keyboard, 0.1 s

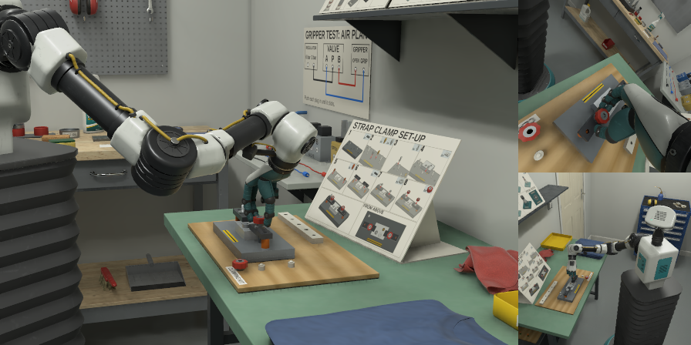R 4 388 1458, 0 100 0, -56 0 83, 34, tips 15 22 124, 24 71 125, 6 72 126, -10 40 66, -22 39 59. Base. Camera 481, 0 19 98, 100 0 0

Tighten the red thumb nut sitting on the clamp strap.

> w1 q3 x10 index 0 -1 0 middle 0 -1 0
